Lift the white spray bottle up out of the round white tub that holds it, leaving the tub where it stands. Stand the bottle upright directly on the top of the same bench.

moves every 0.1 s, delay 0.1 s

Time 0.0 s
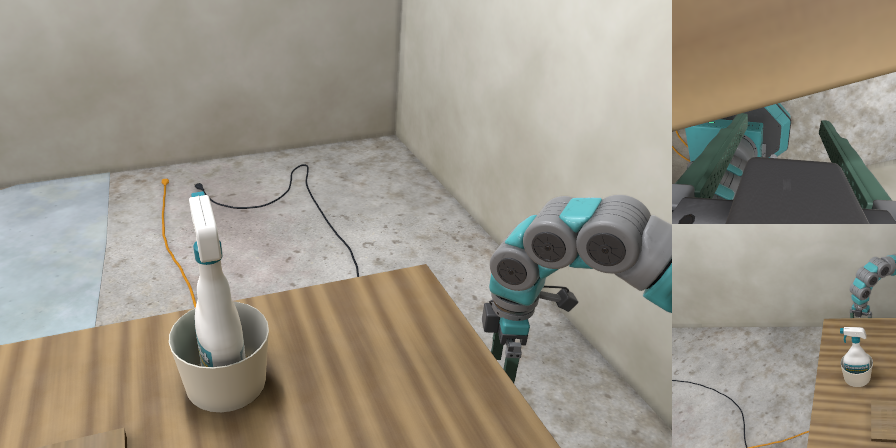C532 R566695436500600500507500600080e616624403

hold
R500498500
R500492500e500492500
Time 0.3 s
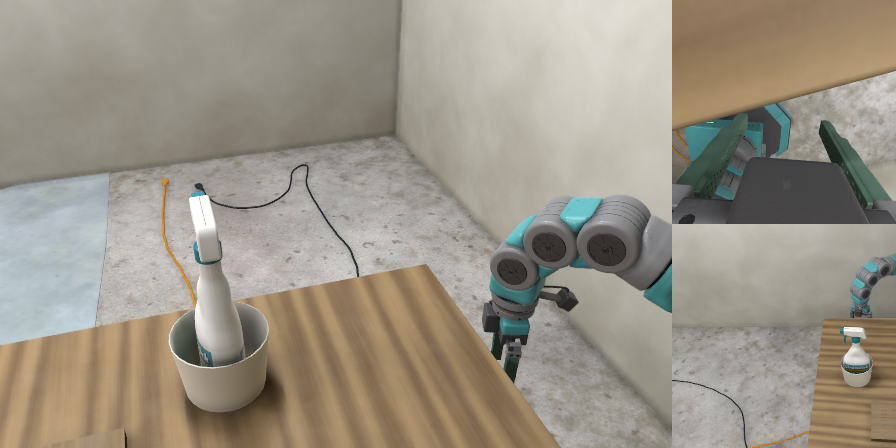C532 R566695436500600500507500600080e616624403

R500484500e500483500
R501478501e500478500
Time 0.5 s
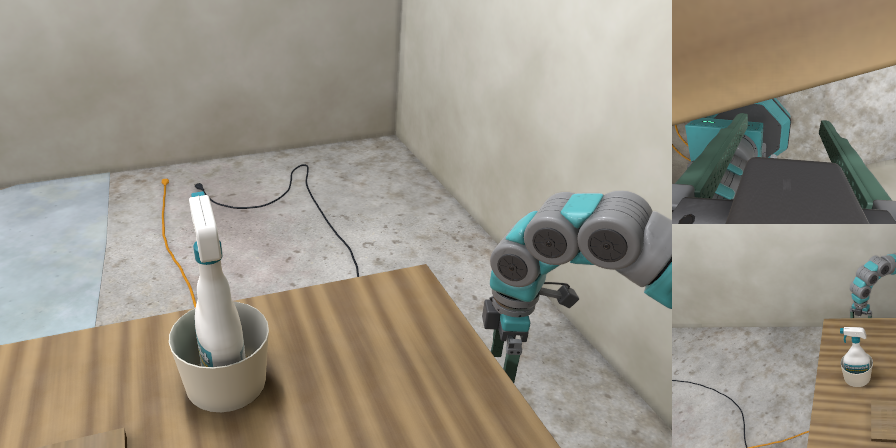C532 R566693436500600500507500600080e616623403

R501474501e500478500
R500475500e500479500
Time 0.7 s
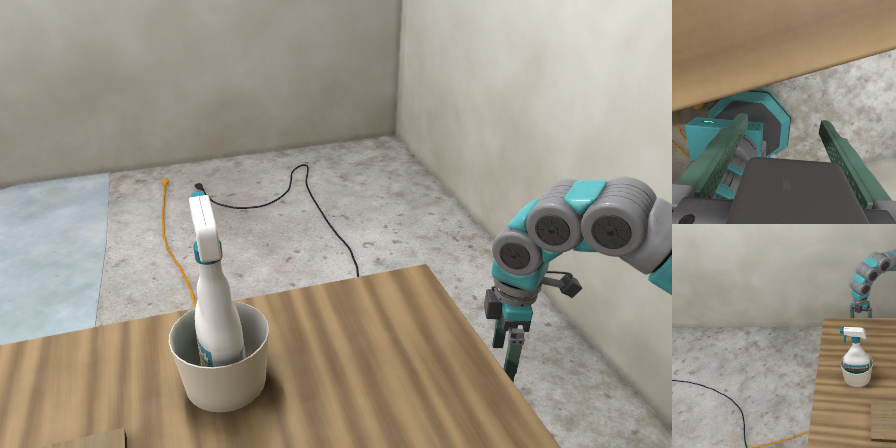C532 R566687436500600500507500600080e616618403

R500480500e500480500
R500481501e500480500
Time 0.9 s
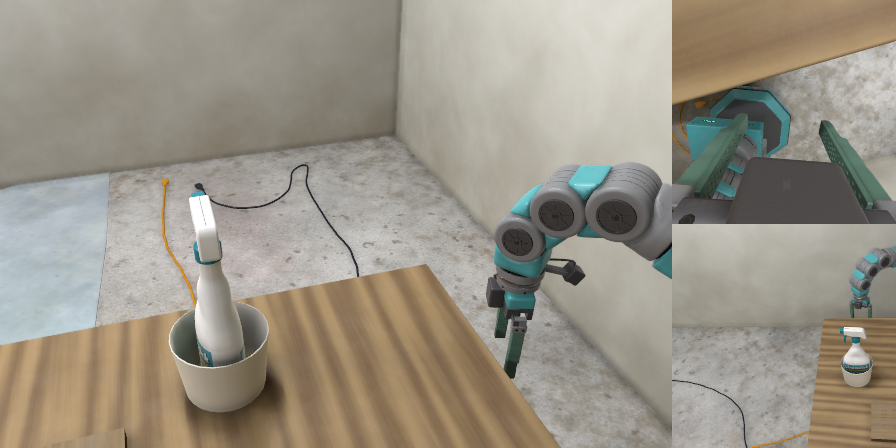C532 R566682436500600500507500600080e616613403

R500479501e500479500
R500478500e500479500
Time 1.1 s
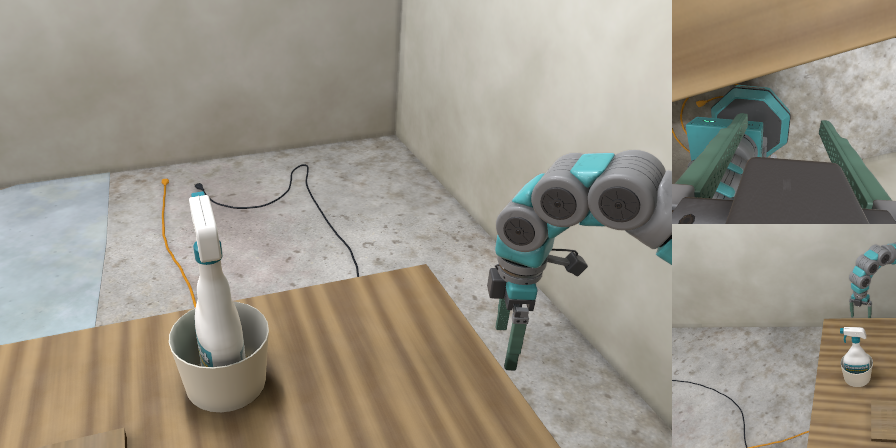C532 R566678436500600500507500600080e616609403

R500480500e500480500
R500486500e500482500
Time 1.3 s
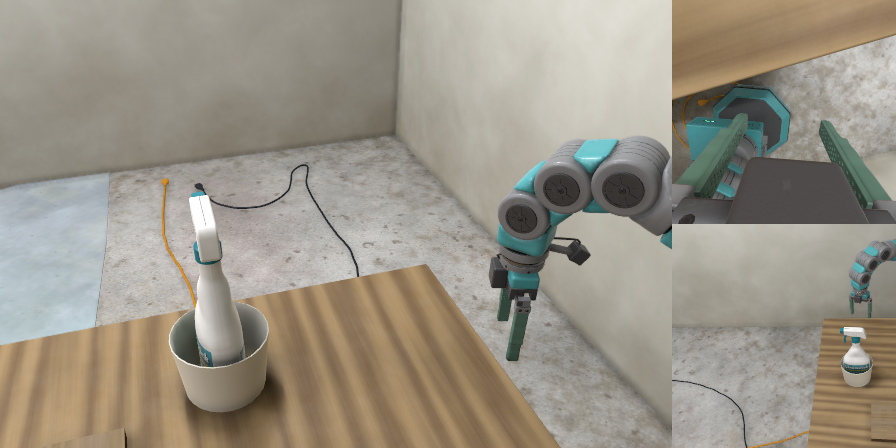C532 R566672436500600500507500600080e615602403

R500493501e500488500
hold
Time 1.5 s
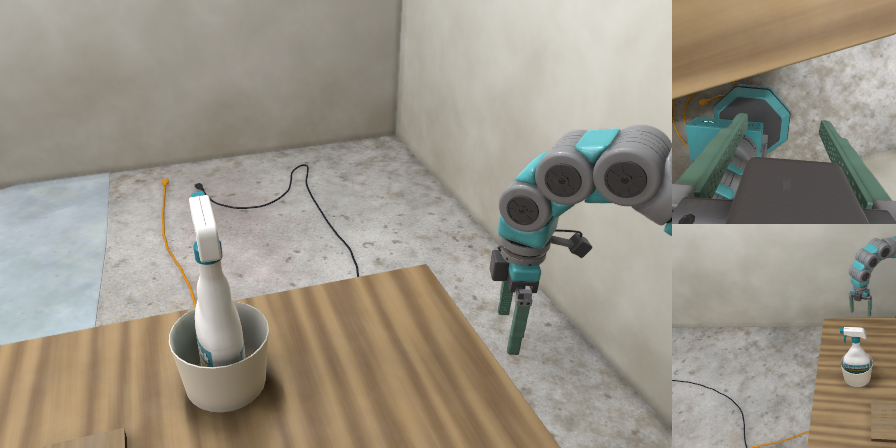C532 R566670436500600500507500600080e615599403

R501500500
hold
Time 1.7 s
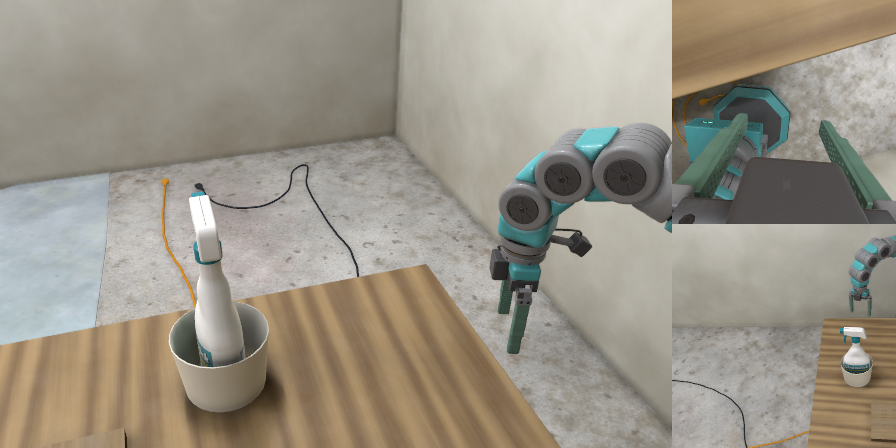C532 R566670436500600500507500600080e615599403

hold
R499492500500500503476
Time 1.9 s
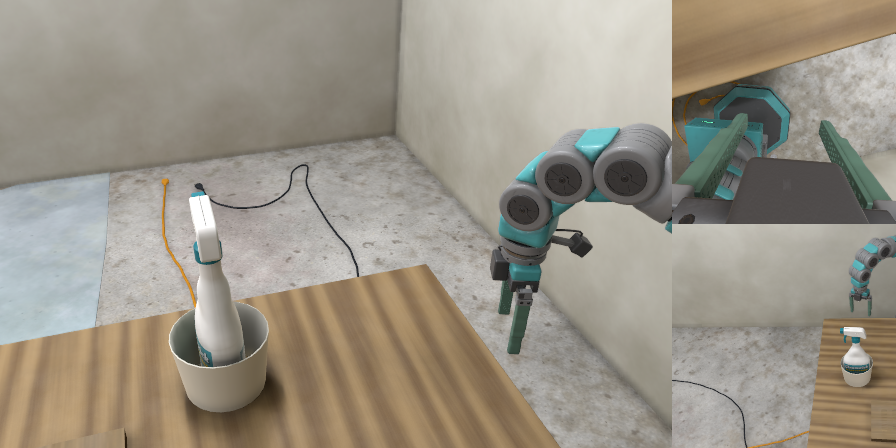C532 R566670436500600500507500600080e616599403

R499484500500500506500
R498475500501500510500
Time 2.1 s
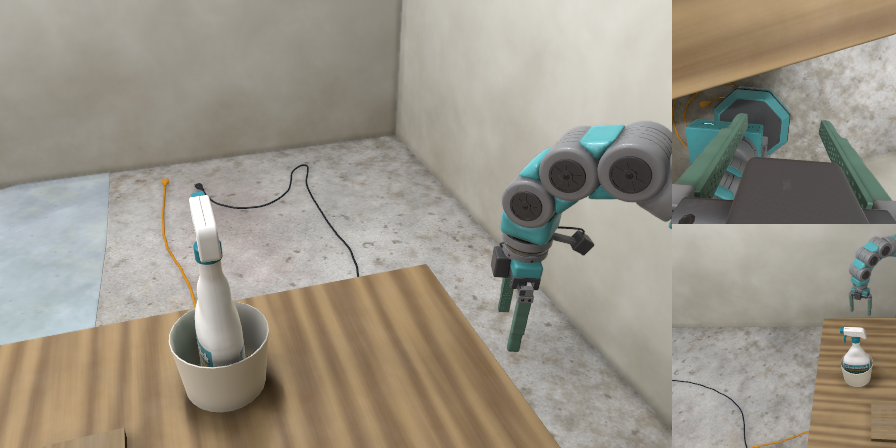C532 R566667436496600500507500600080e618598403

R496467500501500514500
R493462499501500517500
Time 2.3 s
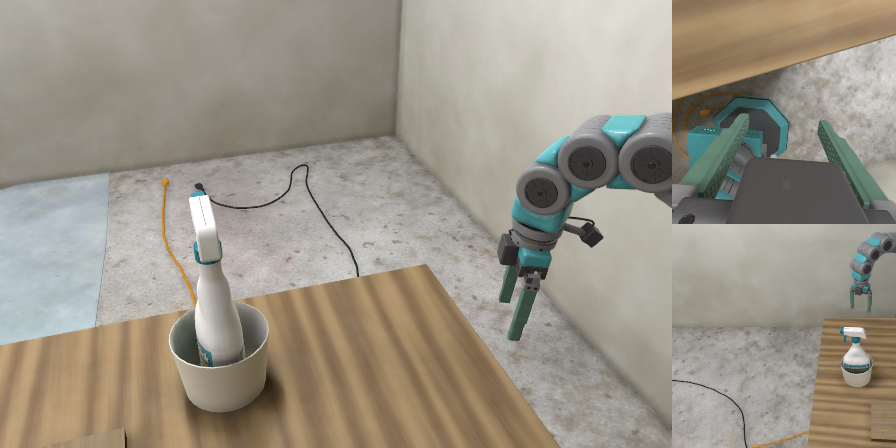C532 R565662436488599501507500600072e621597402

R490461498501500519500
R486462497501500519500
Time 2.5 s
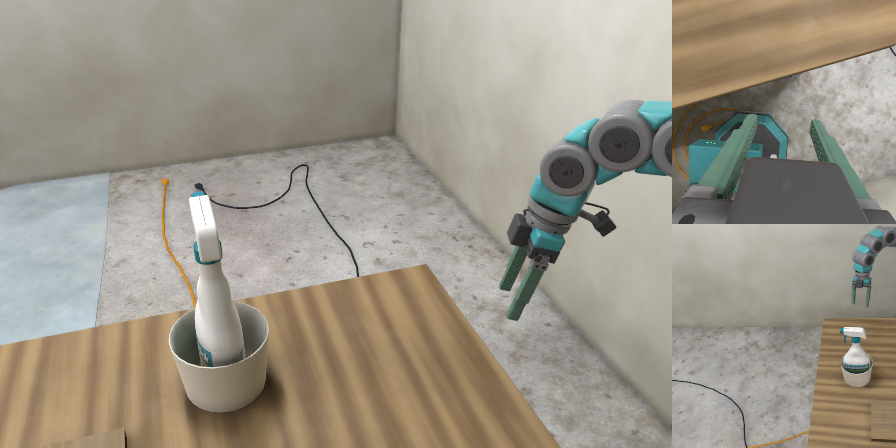C532 R563653436475597502507500600056e628596402

R482465496502500518500
R478468493502500518500
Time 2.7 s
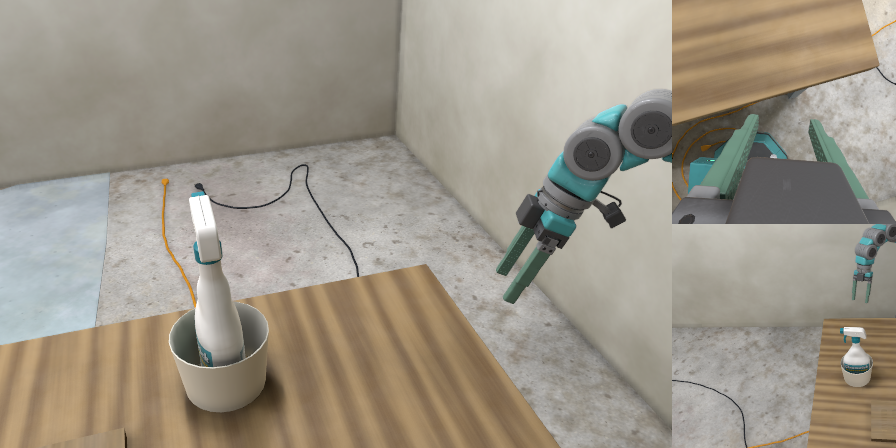C532 R559643435459591503507500600056e636595401

R476470491501500519500
R472472490501500519500
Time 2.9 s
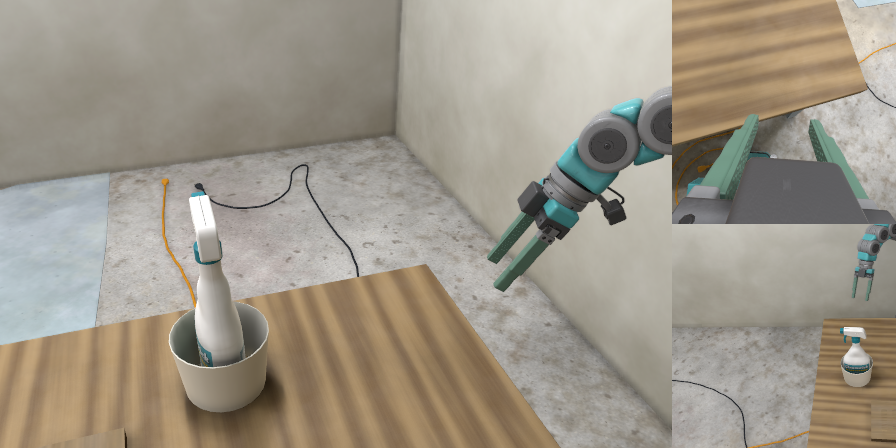C532 R555638433449586504507500600056e638595401

R469475489501501519500
R465478487501500519500
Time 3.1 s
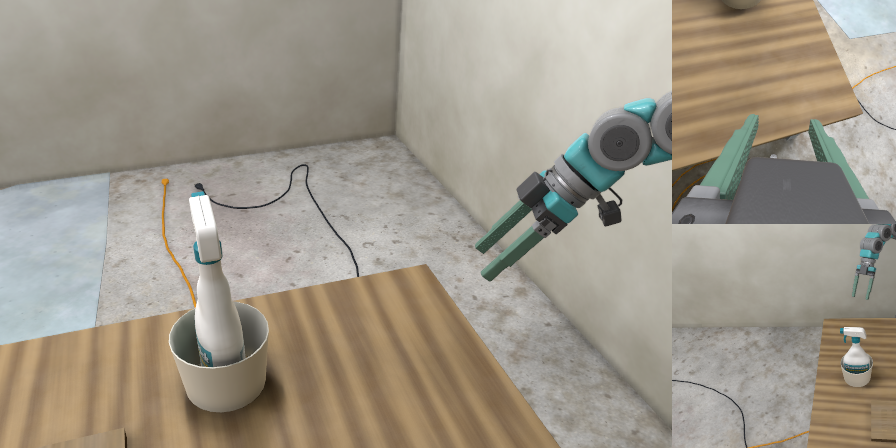C532 R548632431438578504507500600056e642596400

R462481485502500519500
R457484483502500519500
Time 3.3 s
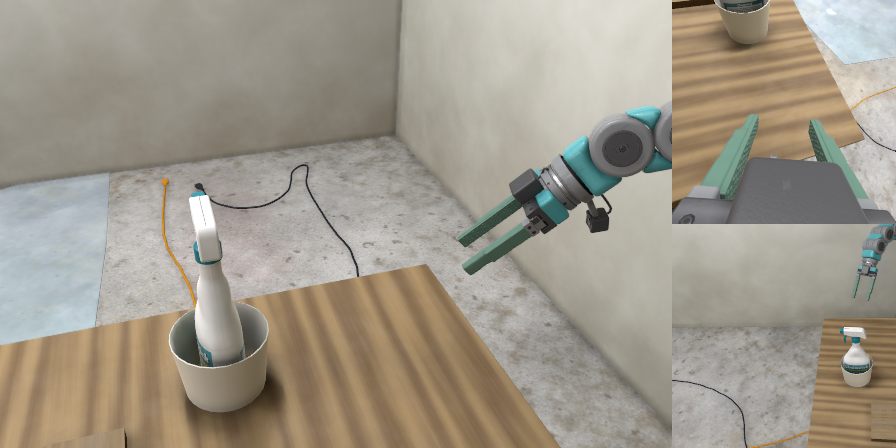C532 R538626427425566506508500600056e643597398

R455485481501500519500
R452489481501500519500
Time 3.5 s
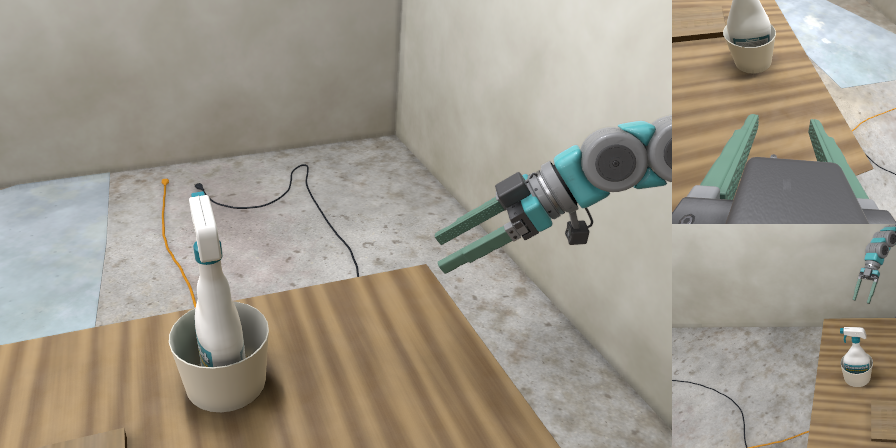C532 R531624424419558506507500600056e642598397

R450490480502501519500
R450493479501500518500
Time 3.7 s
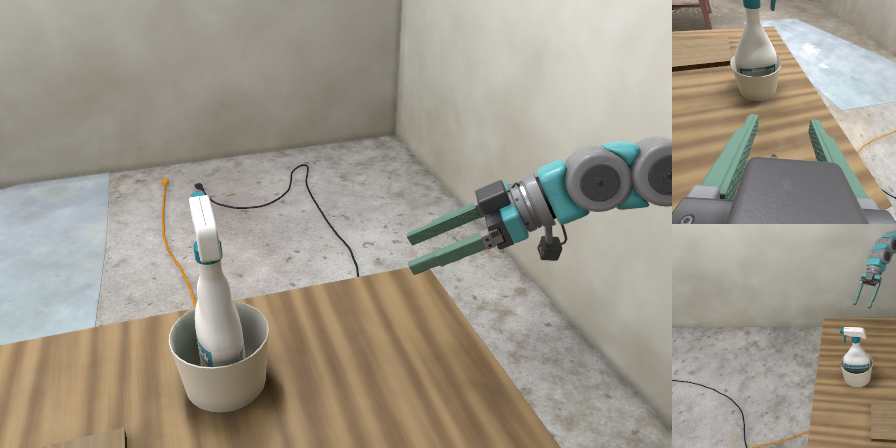C532 R520621419412546507508500600056e640599396

R450492479501500519500
R451493479502500519500
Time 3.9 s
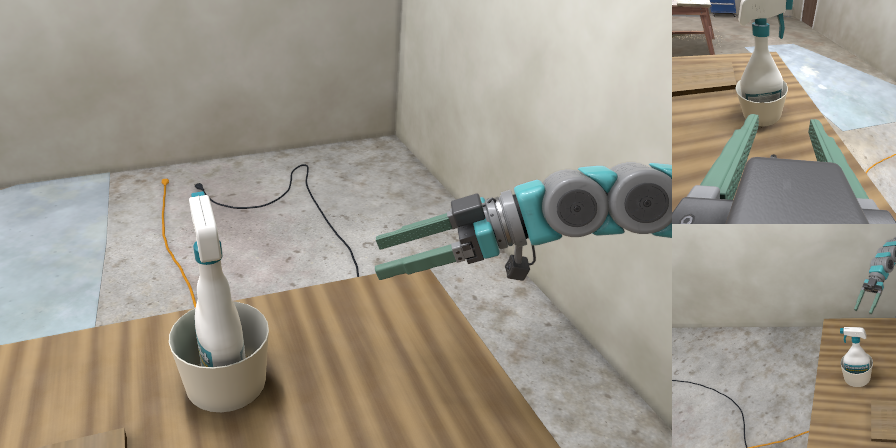C532 R506619413405531507508501600056e632601395

R452492479502500518500
R454493480501500517500
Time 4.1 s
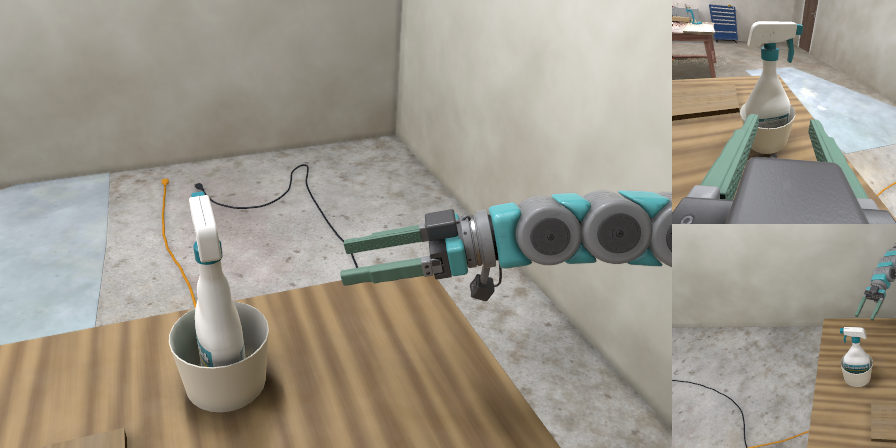C532 R495617408402518508508500600056e625603394

R459496482501501515500
R470496487501501512500
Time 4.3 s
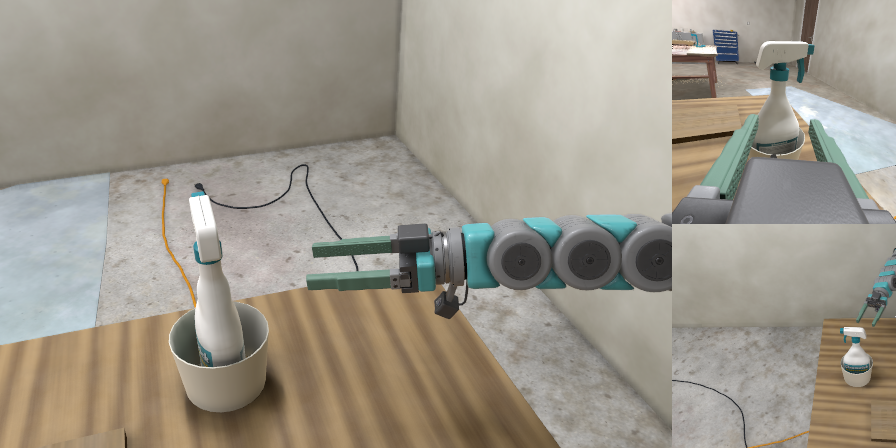C532 R488616405401510508508501600056e620604394

R482497492501500508500
R491499497
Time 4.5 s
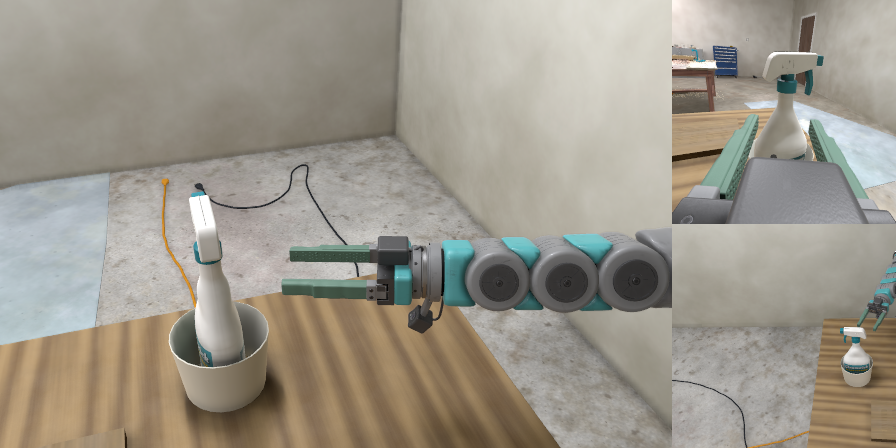C532 R482615403400502509509501600056e614606394

R498500499501500502500
hold
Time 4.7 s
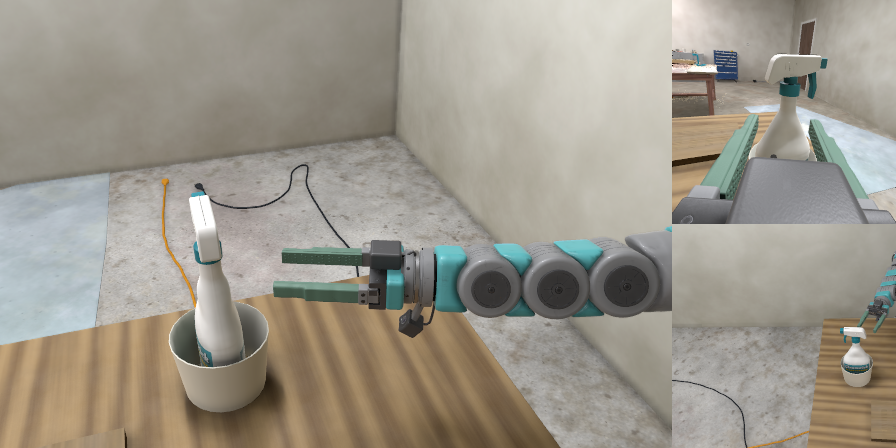C532 R481615402400501508508500600056e611607394

hold
R500499501
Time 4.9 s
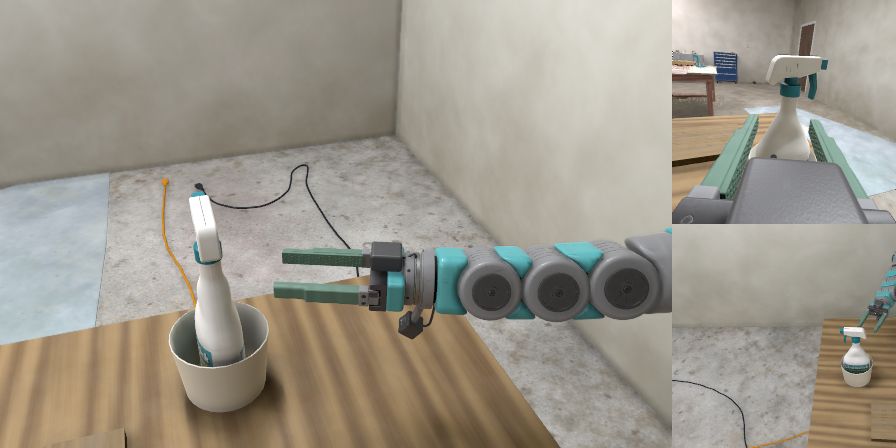C532 R481615402400500508508500600056e611607394

hold
R500499502
R501498502
hold
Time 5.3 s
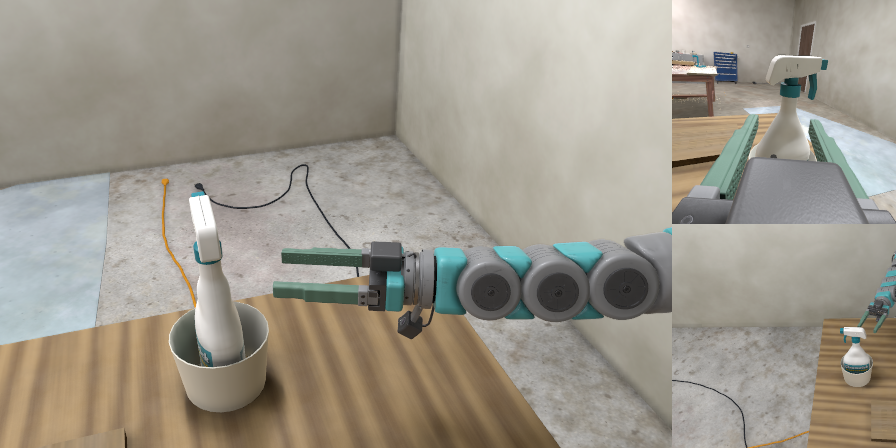C532 R481615402400500508508500600056e611607394

hold
hold
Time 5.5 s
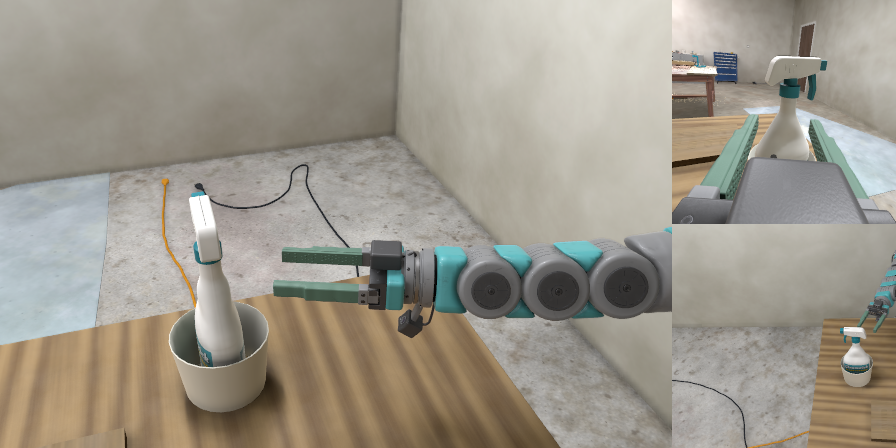C532 R481615402400500508508500600056e611607394

R496501503
R490502504
R484504505499500500500
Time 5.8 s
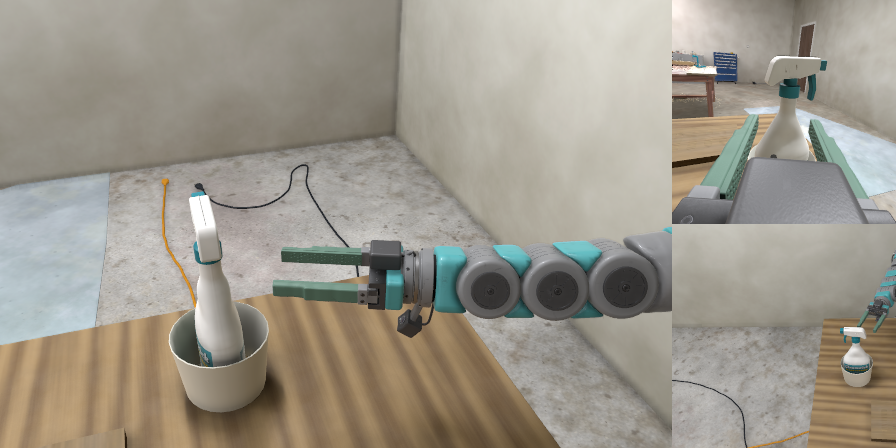C532 R480615402400500508508500600056e611607395

R479504506
R474504506500501500500
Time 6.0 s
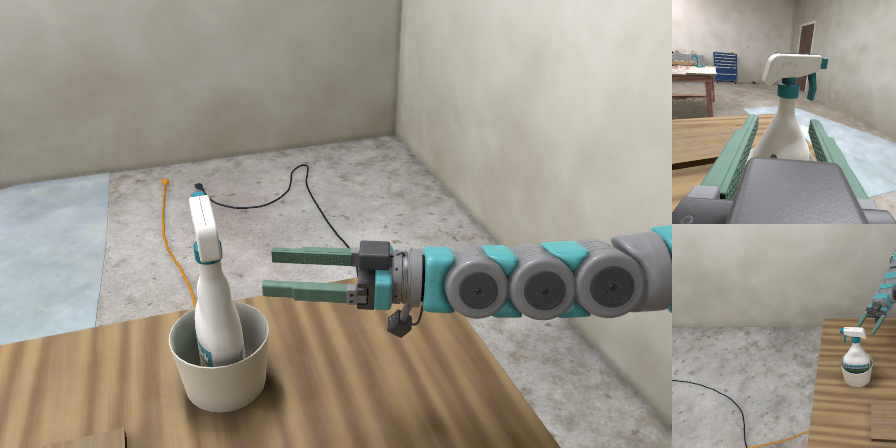C532 R477616403400500508508500600056e607608396

R470504505
R469500505
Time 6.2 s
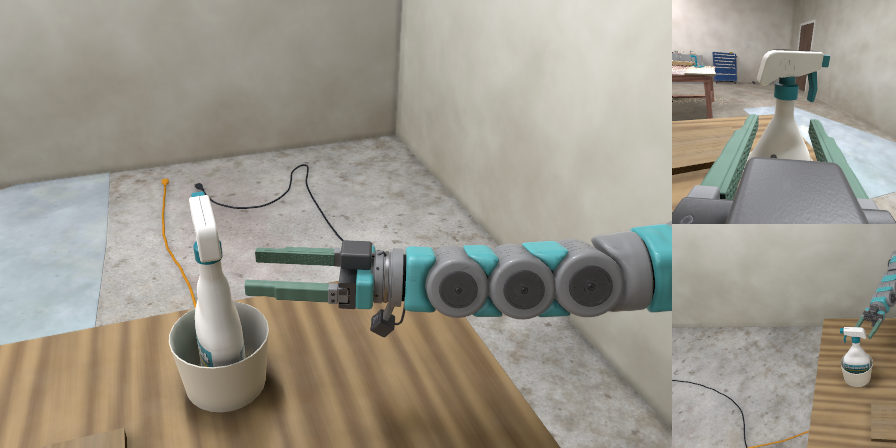C532 R471617405400500509509500600056e601609396

R470499505
R474501503
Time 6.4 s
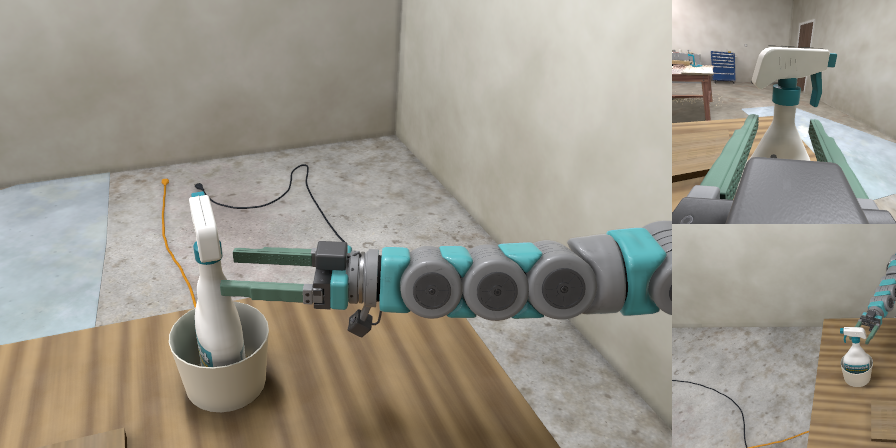C532 R463617405400500509509500600056e594610396

R479498502500500501460
R484500502500500500460
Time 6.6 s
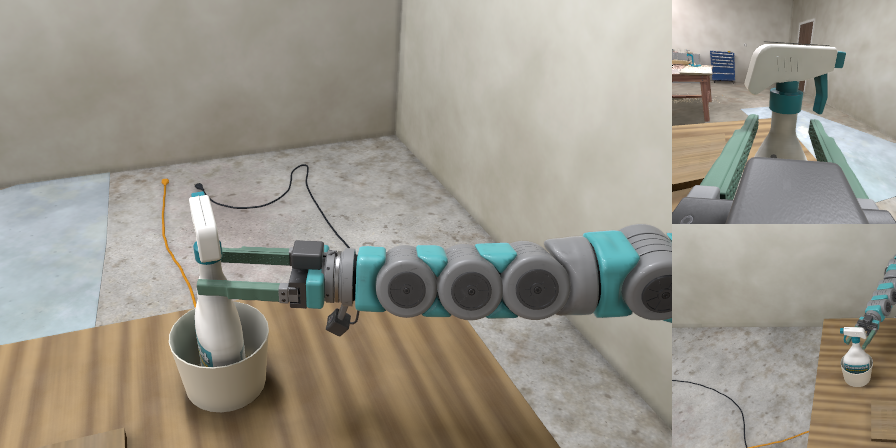C532 R457617406400500509509500600056e588611396

R490499502500500500460
R497497501500500501460
